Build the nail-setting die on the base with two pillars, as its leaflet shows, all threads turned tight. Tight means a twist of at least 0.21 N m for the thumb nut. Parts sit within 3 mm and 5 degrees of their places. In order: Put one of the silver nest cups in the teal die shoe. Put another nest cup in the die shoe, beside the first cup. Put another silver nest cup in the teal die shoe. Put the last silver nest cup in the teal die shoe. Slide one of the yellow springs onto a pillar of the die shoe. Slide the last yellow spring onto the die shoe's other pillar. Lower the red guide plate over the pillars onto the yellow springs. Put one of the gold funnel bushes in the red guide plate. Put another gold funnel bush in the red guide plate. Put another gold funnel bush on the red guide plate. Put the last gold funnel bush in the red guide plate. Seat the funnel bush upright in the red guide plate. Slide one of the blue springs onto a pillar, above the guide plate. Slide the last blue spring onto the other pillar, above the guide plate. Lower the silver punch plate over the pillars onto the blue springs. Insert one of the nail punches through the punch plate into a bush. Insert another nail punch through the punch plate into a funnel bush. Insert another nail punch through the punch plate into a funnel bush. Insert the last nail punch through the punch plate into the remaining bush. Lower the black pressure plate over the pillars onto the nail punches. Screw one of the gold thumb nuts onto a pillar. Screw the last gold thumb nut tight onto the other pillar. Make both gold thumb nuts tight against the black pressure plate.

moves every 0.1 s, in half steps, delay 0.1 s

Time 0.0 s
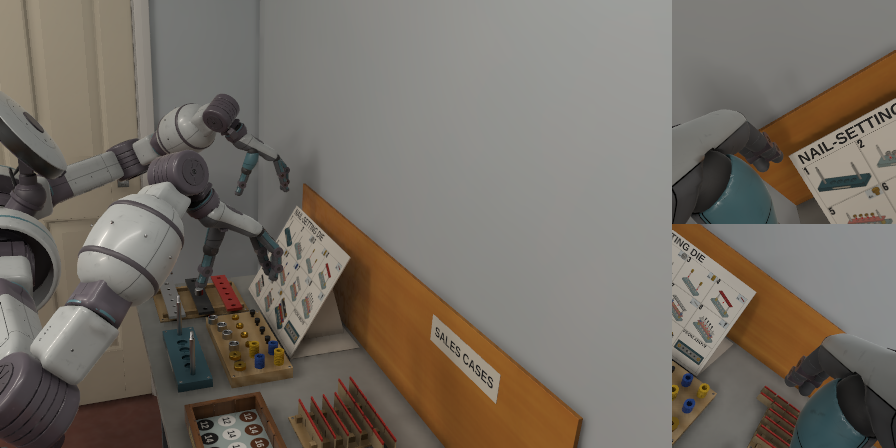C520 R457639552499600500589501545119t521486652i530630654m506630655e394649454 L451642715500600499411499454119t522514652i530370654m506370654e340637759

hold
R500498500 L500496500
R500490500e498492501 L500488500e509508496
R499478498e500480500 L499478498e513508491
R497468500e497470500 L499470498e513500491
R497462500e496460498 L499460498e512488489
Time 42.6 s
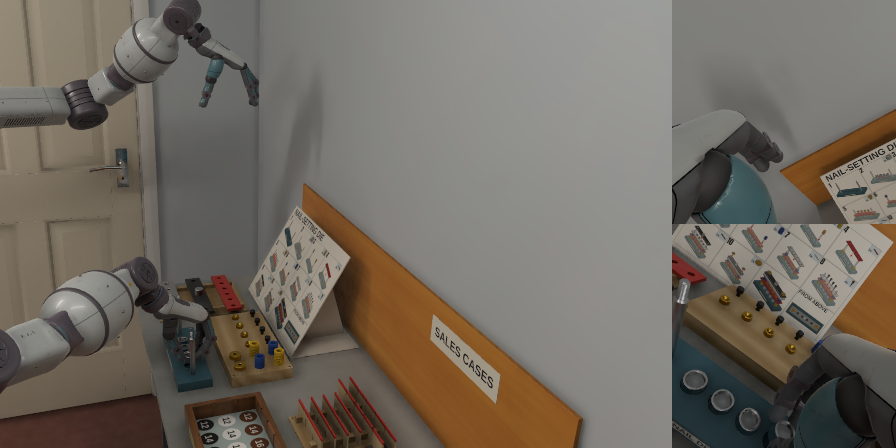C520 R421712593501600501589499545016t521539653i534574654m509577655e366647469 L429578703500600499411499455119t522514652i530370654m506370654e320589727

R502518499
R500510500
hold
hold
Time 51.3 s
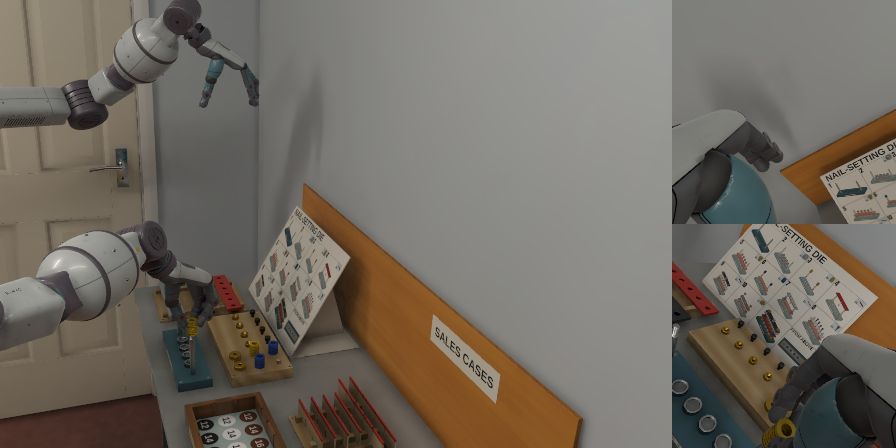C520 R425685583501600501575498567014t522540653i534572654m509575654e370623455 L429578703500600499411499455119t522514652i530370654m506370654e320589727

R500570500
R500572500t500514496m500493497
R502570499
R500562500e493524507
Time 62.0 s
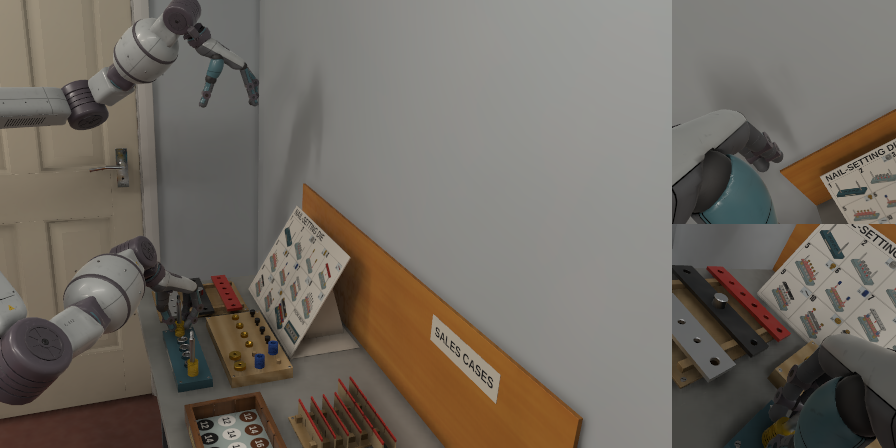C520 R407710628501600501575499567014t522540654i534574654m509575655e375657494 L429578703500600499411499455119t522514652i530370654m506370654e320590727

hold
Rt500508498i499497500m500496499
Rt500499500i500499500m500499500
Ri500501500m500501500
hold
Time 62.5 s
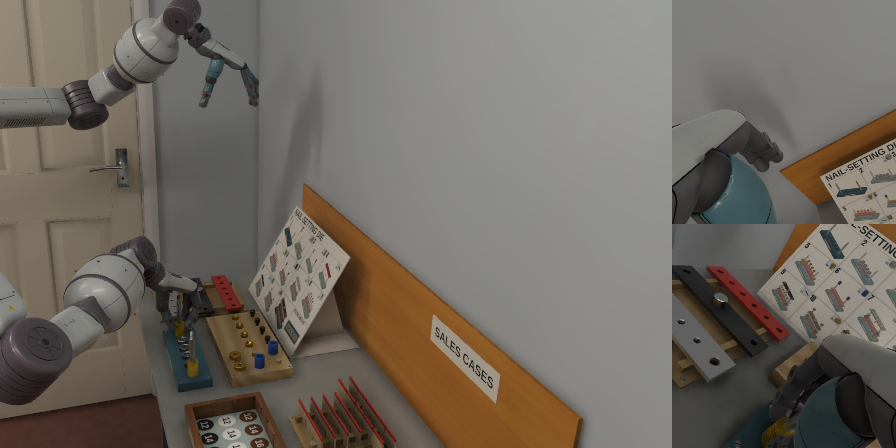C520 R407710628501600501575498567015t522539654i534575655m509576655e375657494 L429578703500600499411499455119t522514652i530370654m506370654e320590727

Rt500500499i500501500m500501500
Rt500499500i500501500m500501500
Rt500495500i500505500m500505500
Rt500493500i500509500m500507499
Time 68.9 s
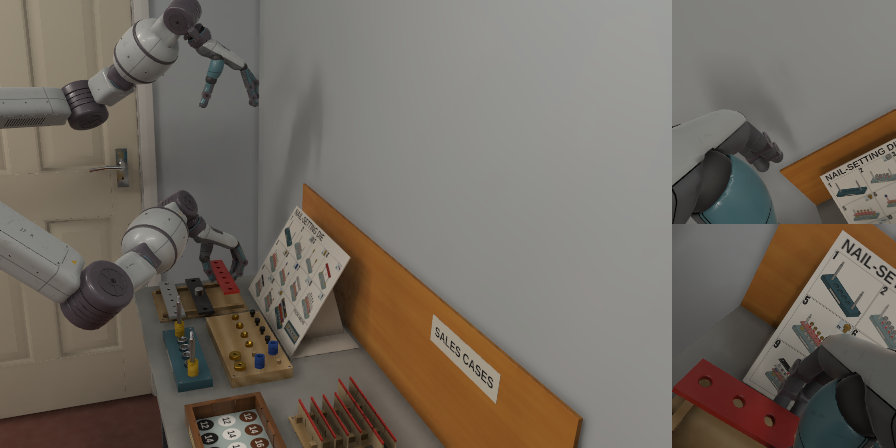C520 R425700684503600501593497537038t521530653i534588655m509589654e382659561 L429578703500600499411499455119t522514652i530370654m506370654e320590727

R489450392e518498401
R488456388e512498397
R489462385e508496395
R488468383e503492392
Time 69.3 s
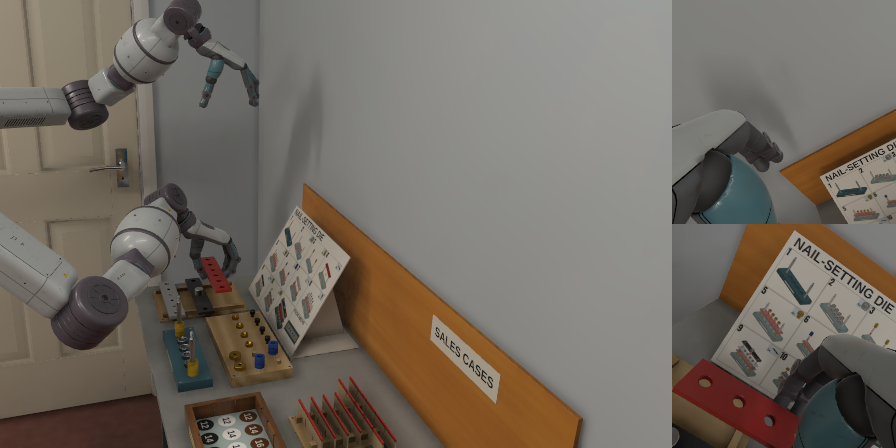C520 R423690663503600501593497537038t521530653i534588655m509589654e385658542 L429578703500600499411499455119t522514652i530370654m506370654e320590727

R488472383e501488391
R488476383e495486387
R488482383e490482387
R488486381e486478384
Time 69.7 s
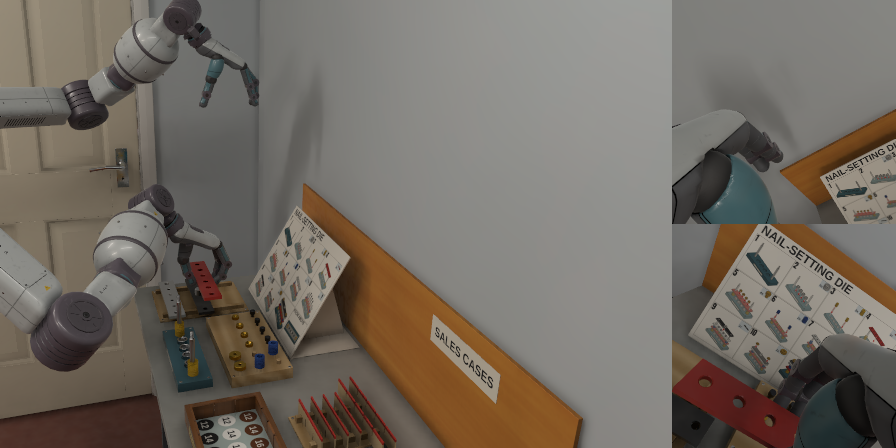C520 R420685640503600501593497537038t521530653i534588655m509589654e385657520 L429578703500600499411499455119t522514652i530370654m506370654e320590727

R489488382e482472382
R488496383e479468382
R490502397
R491506413
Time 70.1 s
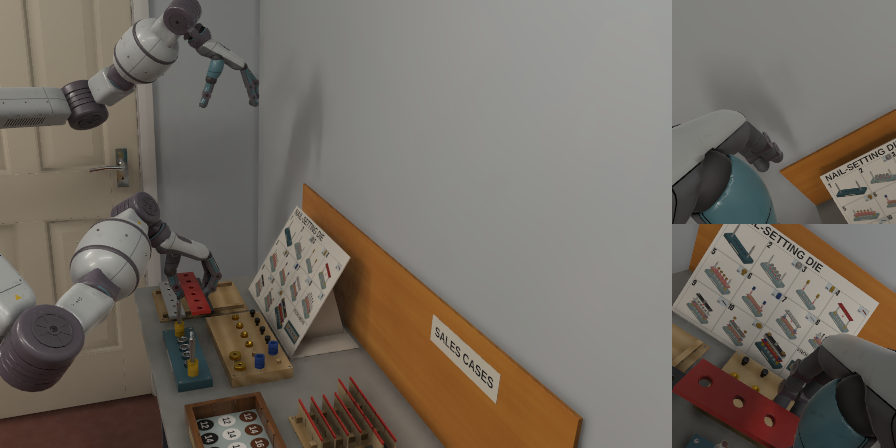C520 R418683617503600501593497537038t521530653i534588655m509589654e381652496 L429578703500600499411499455119t522514652i530370654m506370654e320590727

R493510439
R496514464
R497512485
R501506494
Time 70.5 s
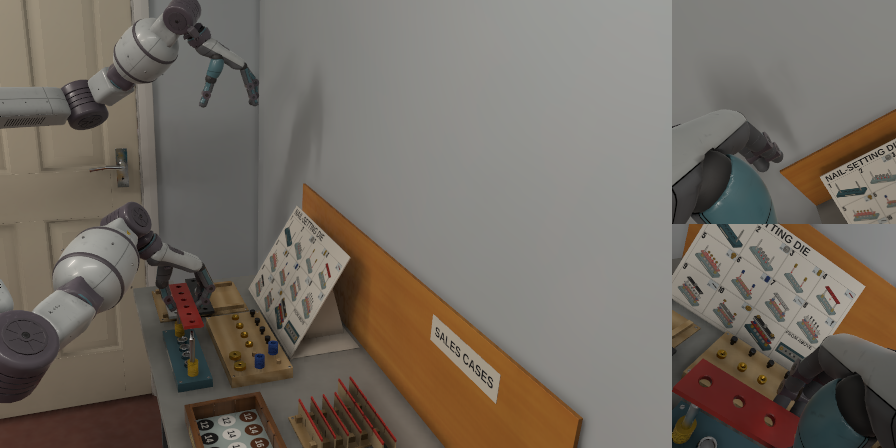C520 R416685606502600501593497537038t521530653i534588655m509589654e376647482 L429577703500600499411499455119t522514652i530370654m506370654e320590727

hold
hold
hold
R497508500
R497518500
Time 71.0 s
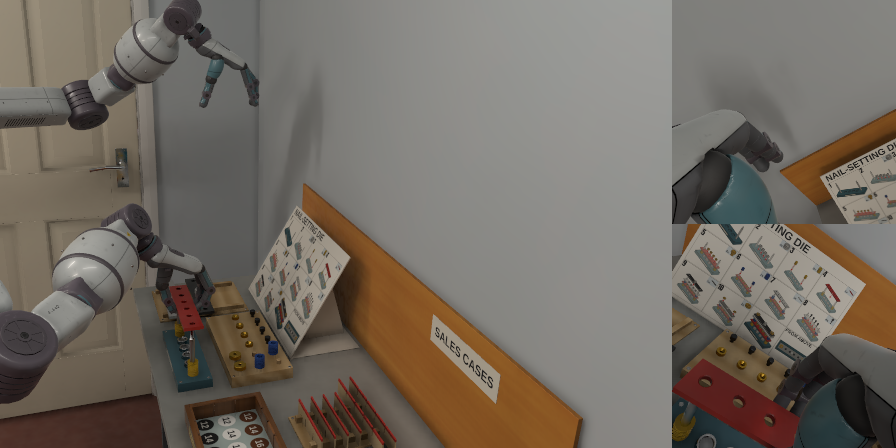C520 R416686606502600501593498537038t521530653i534588655m509589654e376647481 L429578703500600499411499455119t522514652i530370654m506370654e320590727

R497528500
R500534500502500499500
R500550500
R500566500e484514494
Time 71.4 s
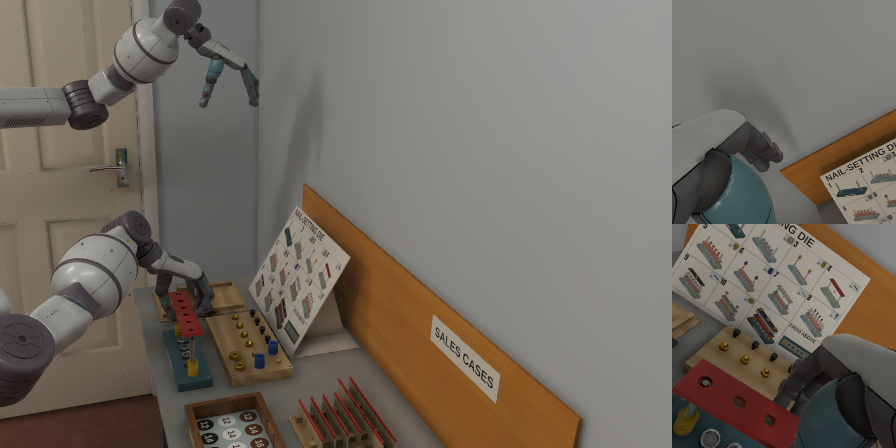C520 R416691606502600501593497537038t521530653i534588655m509589654e374649481 L429578703500600499411499455119t522514652i530370654m506370654e320590727

R500570500
R503564500
R500548500
R500530500
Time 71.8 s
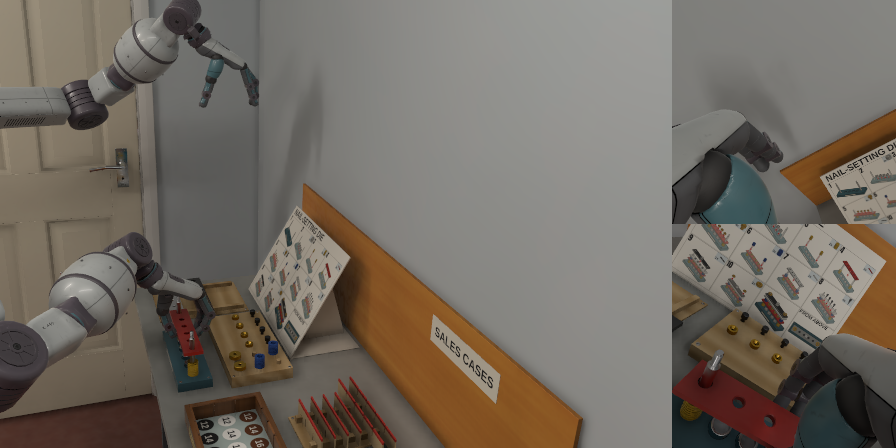C520 R416704605502600501593497537038t521530653i534588655m509588654e371652480 L429578703500600499411499455119t522514652i530370654m506370654e320590727

R498512501
R500504500
R500500500
hold
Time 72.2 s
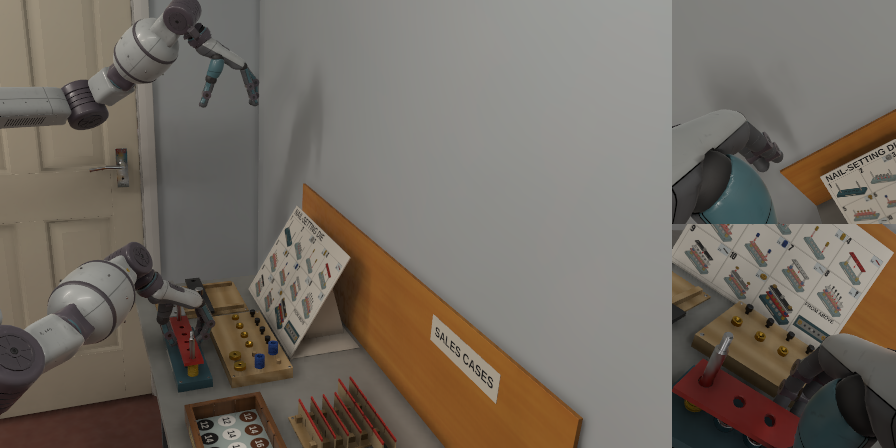C520 R416708605503600501593497537038t521530653i534588655m509588654e370654480 L429577703500600499411499455119t522514652i530370654m506370654e320590727

hold
R500500500t501511498i499494499m500495498
Rt500501500i500500501m500499500
Rt500499500i500501500m500501500
hold
R500500500t500500499i500501500m500501500
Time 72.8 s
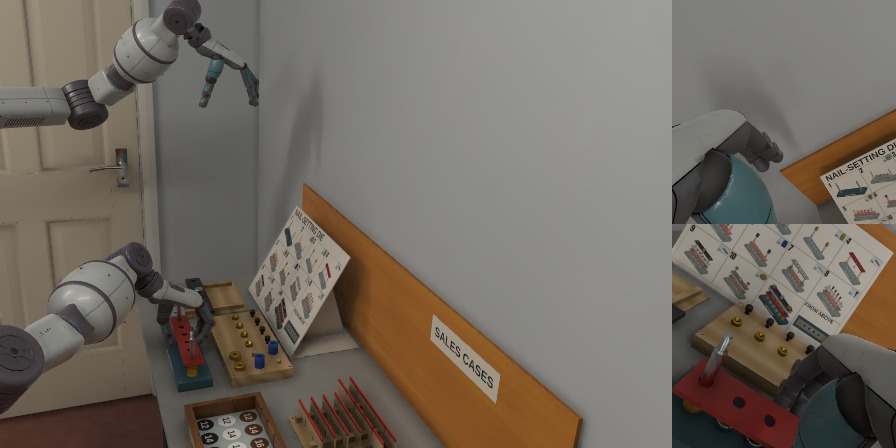C520 R416708605503600501593497537042t521528653i534590655m509590655e370654480 L429578703500600499411499455119t522514652i530370654m506370654e320590727

Rt500499500i500501500m500501500
Rt500495500i500505500m500505500
Rt500494500m500505500
Ri500503499m500503500
Rt500498500
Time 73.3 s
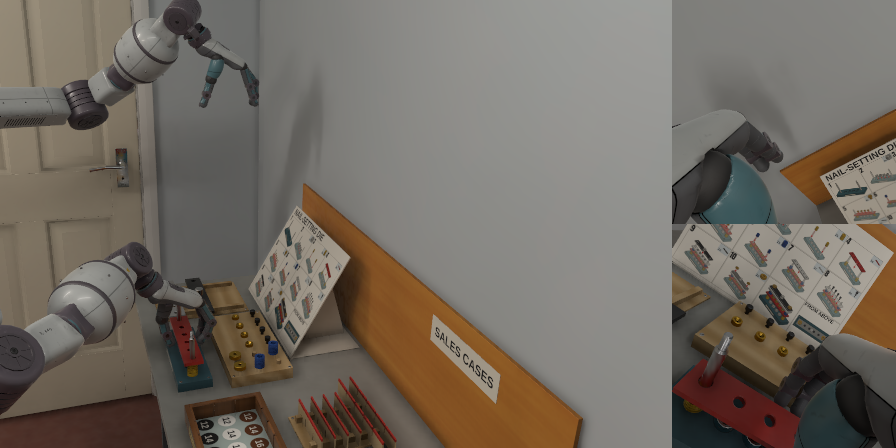C520 R416708605503600501593497537052t521522653i534594655m509595655e370654480 L429578703500600499411499455119t522514652i530370654m506370654e320590727

hold
hold
R500494500
R500486500
R500472500
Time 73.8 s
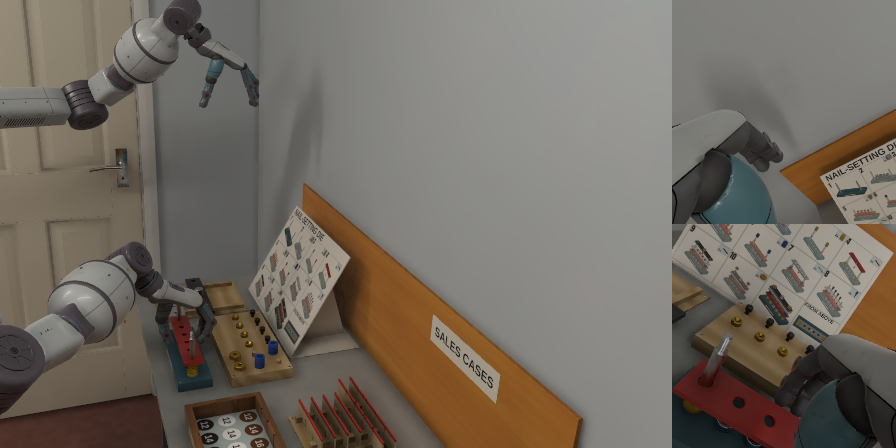C520 R416708605503600501593497537053t521521653i534595654m509595655e370654480 L429578703500600499411499455119t522514652i530370654m506370654e320590727

R500462500
R500462500
R500472500
R500484500
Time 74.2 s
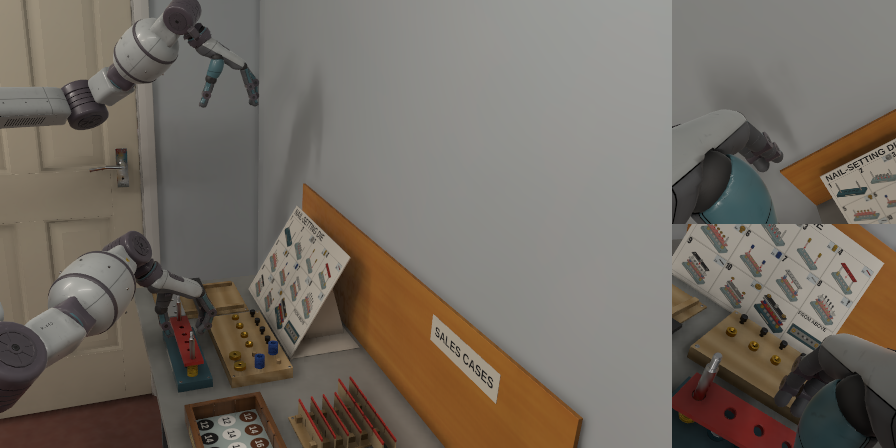C520 R416701605503600501593497537053t521521653i534595654m509595655e371652480 L429578703500600499411499455119t522514652i530370654m506370654e320590727

hold
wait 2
Rt500499501i499501501m499498500
Rt500492502i497510503m498487494
Rt500480502i494518502m498470475
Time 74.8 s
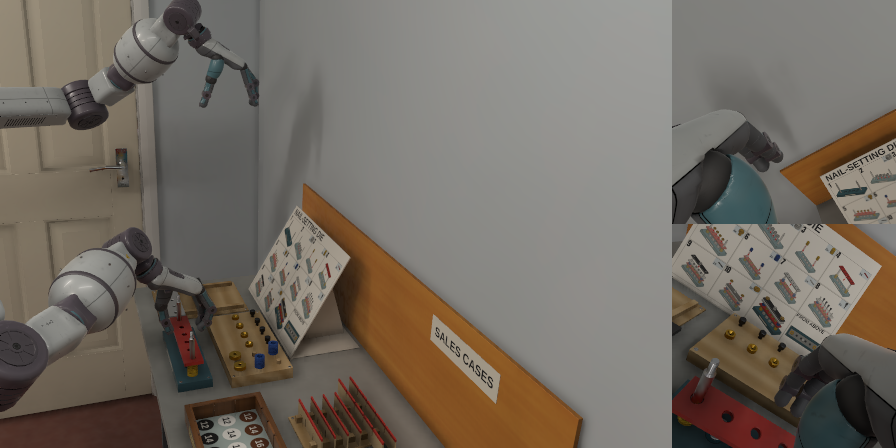C520 R416699605503600501593497537053t521521653i534595654m509595655e372652480 L429578703500600499411499455119t522514652i530370654m506370654e320590727

Rt501475500i492525499m499463451
Rt501475497i491521497m501475454
Rt500483496i493516496m501491467
Rt500491498i497508498m501498489
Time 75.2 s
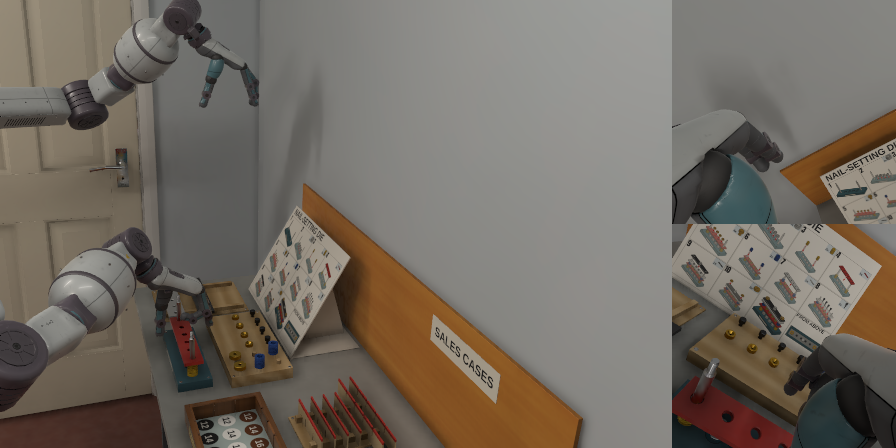C520 R416699605503600501593497537073t522495654i525622655m507555608e372652480 L429578703500600499411499455119t522514652i530370654m506370654e320590727

Rm500500494
Ri500501500m500500497
hold
Rt500508501i500496501
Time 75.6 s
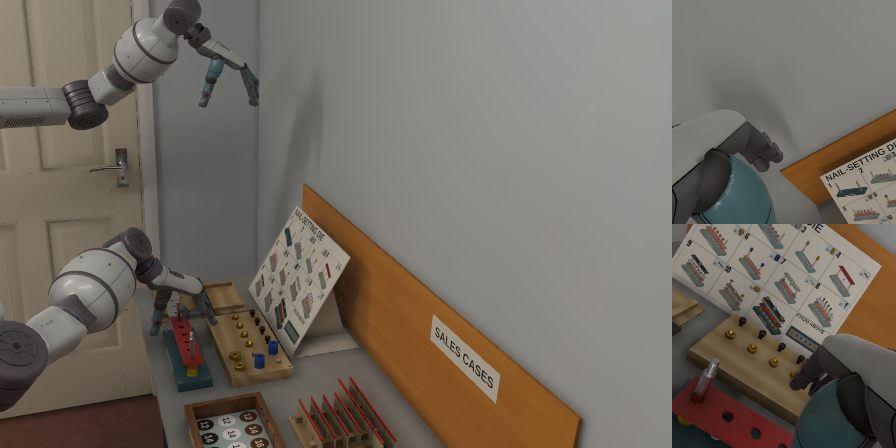C520 R416699605503600501593497537085t522486652i522628653m508554594e372652480 L429578703500600499411499455119t522514652i530370654m506370654e320590727

R501496502t500512502i500492502m500500499
R502494506500498500500t500513501i500490501
R507492513t500511500i500490500e511494509
R510492520500496500500t500510500i500490500
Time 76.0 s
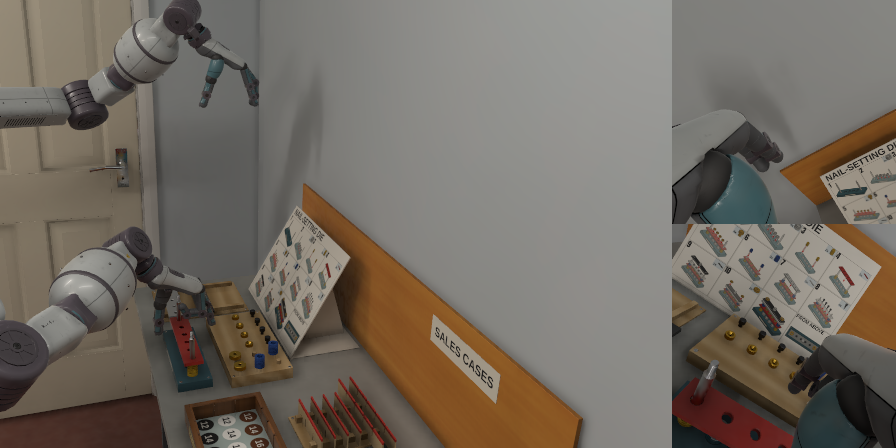C520 R416699606503600501593497537069t522498654i522621655m508554593e372652481 L429578703500600499411499455119t522514652i530370654m506370654e320590727

R515492528500494500500t499510500i499490500
R517498534500492500500t500509498i500490500
R522498541500492500500t501510492i500489494
R524498544500490500500t502510486i501489488
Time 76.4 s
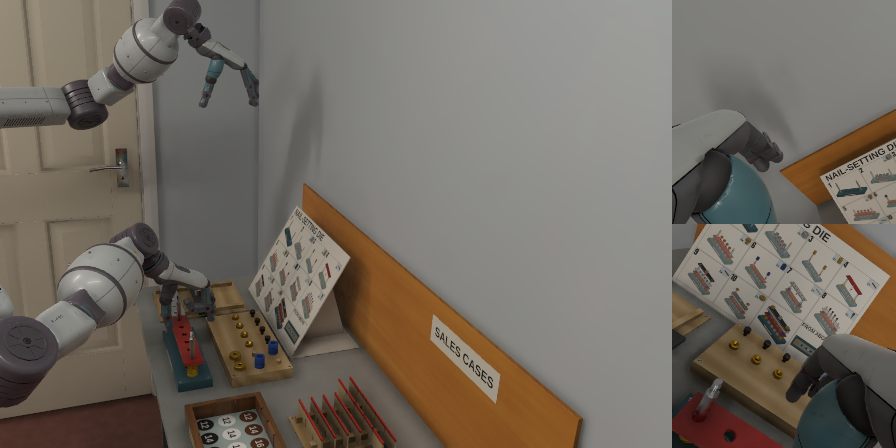C520 R419698611503600501591497541050t521510653i521608655m508554593e375652485 L429578703500600499411499455119t522514652i530370654m506370654e320590727

R525500546502488499500t502510482i502490484
R525504546502488499500t502507487i503492486
R524504547502486499500t501507494i502492493
R525506546500486500500t500508498i502491497
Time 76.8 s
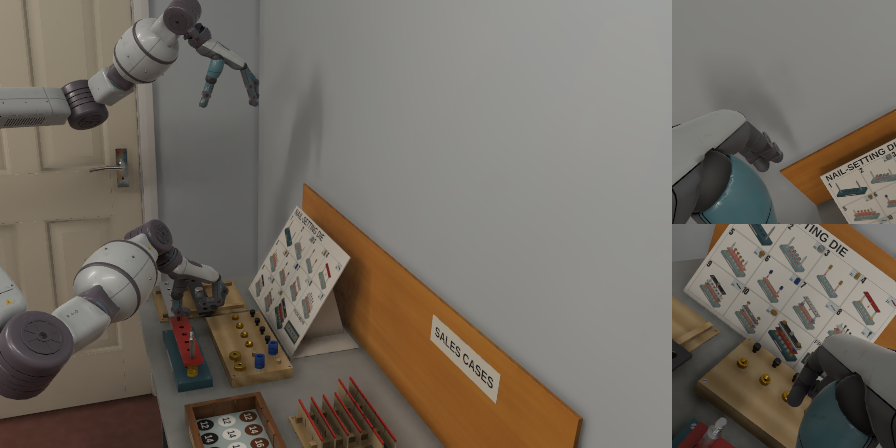C520 R424698620503600502588497548029t524524635i524592638m508554593e378653492 L429578703500600499411499455119t522514652i530370654m506370654e320589727

R525506546502486499500t500510500i501495500
R524508547502486499500t500506500i501495500e520496535
R525508546502484499500t500501500i500496500
R525510546502484499500t500499500
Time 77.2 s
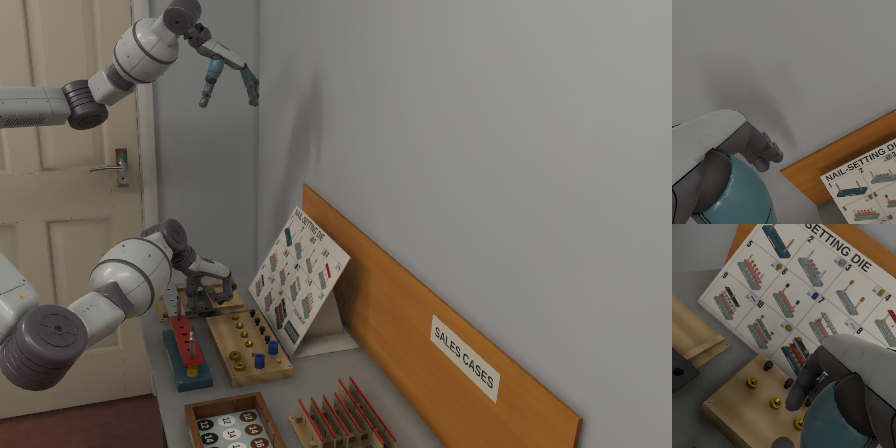C520 R429699629503600502583497556015t524533634i526584635m508554593e382653500 L429578703500600499411499455119t522514652i530370654m506370654e320590727

R524512544500486500500t500501500
R523512545502486499500t500499500i500499500
R524514544502488499500t500502499i500496499m500500498
R521518539502488499500t500500499i500499500m500501500
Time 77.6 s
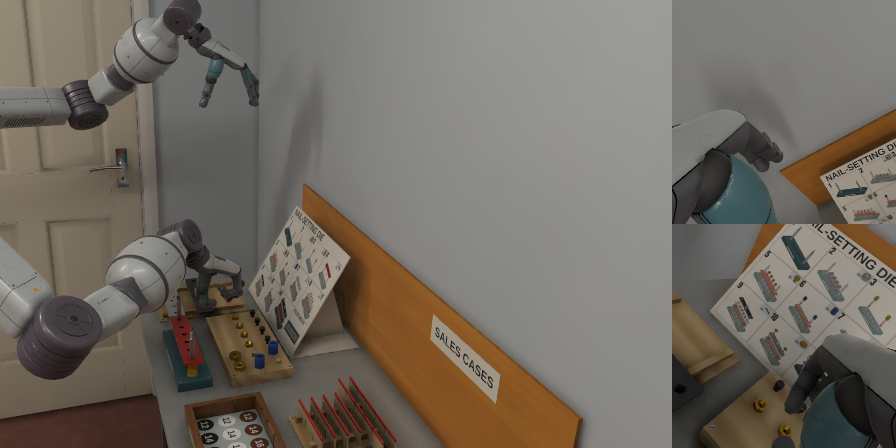C520 R434702639503600503576496565014t524534634i526581635m508554593e385653508 L429578703500600499411499455119t522514652i530370654m506370654e320590727

R518516536502490499500t500503499i500498499m500500499
R518516532502492499500t500501500i500502500m500500501
R514518527500494500500
R512518521500494500500
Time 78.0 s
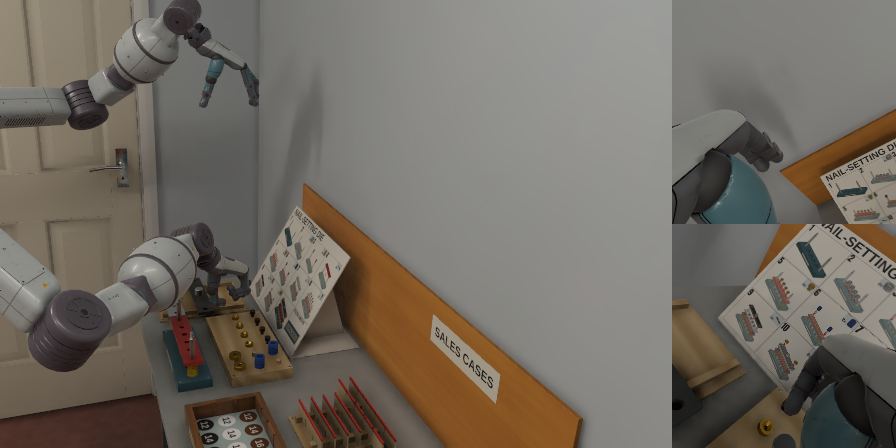C520 R438705646503600503571496570011t524535633i526579635m508554592e387653515 L429578703500600499411499455119t522514652i530370654m506370654e320590727

R510518517
R507518513502496499500
R505516506
R501512502
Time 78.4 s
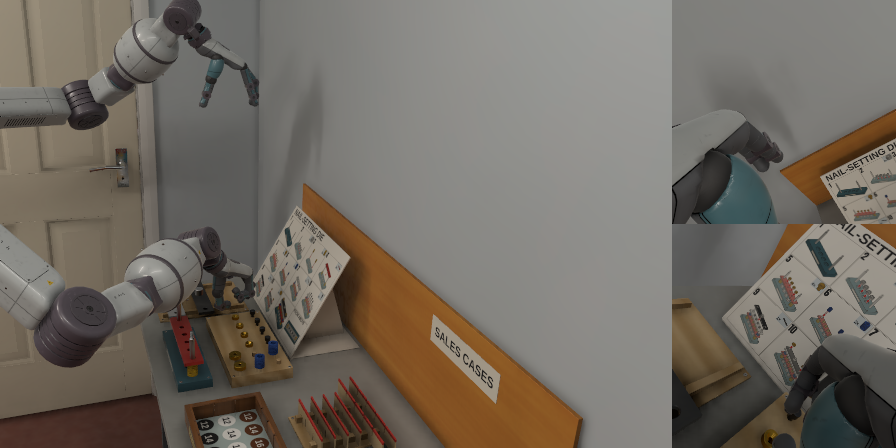C520 R440709650502600503569496572012t524535633i526581635m508554593e387654519 L429578703500600499411499455119t522514652i530370654m506370654e320590727

R498508501
hold
R500502500
hold
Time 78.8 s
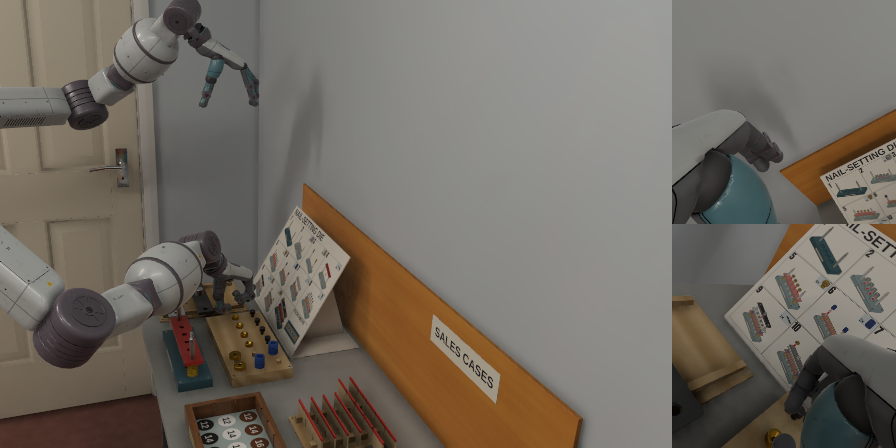C520 R440711650503600504569495573012t524535633i526581635m508554593e387654519 L429578703500600499411499455119t522514652i530370654m506370654e320590727

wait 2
R500510500
R500524500499498498500
R498536501
R498536501t500501500i500499500
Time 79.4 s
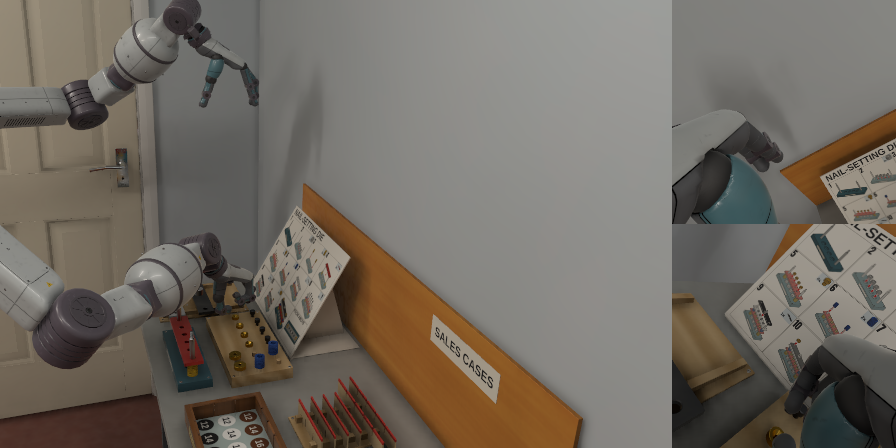C520 R440713650503600503568495573012t524535633i526581635m508554593e386655519 L429578703500600499411499455119t522514652i530370654m506370654e320590727

R498530501t500505500i500496500e497504502
R500522500
R502510499i501496500
Ri501496500
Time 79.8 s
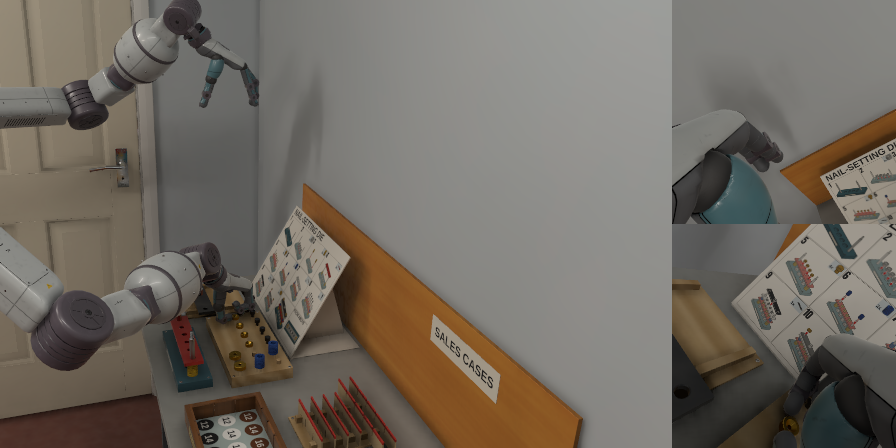C520 R440719650504600503568495573007t524539633i526578635m508554593e385656520 L429578703500600499411499455119t522514652i530370654m506370654e320590727

Rt500496501i501496501
R500504500t500498500i500498499
Rt501505498i501494497m500500497
Rt501512495i501490494m500499496
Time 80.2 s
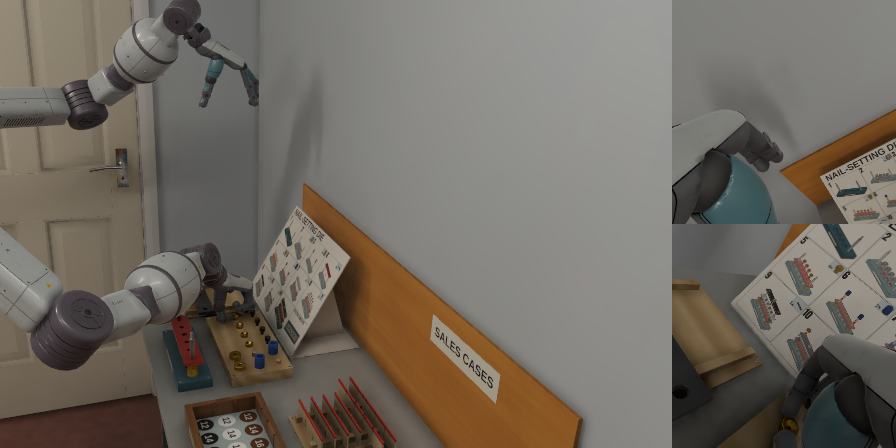C520 R440719650504600503568495573006t524538633i527575635m508554593e385656520 L429578703500600499411499455119t522514652i530370654m506370654e320590727

Rt502513495i502489494
Rt501514495i502487494m500500496
Rm500500496
Rt502514494m500500496
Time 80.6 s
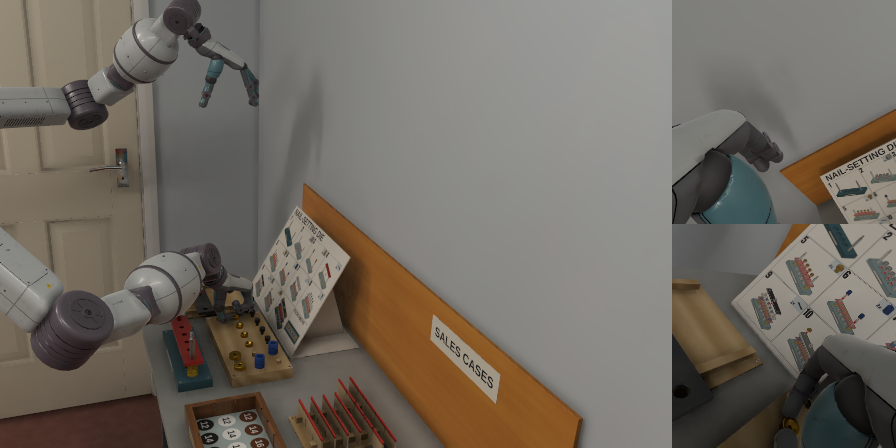C520 R440719650504600503568495573004t524540632i527575635m508554588e385656520 L429578703500600499411499455119t522514652i530370654m506370654e320590727

Ri503486493m500500496
hold
Rm501500496
R500500500
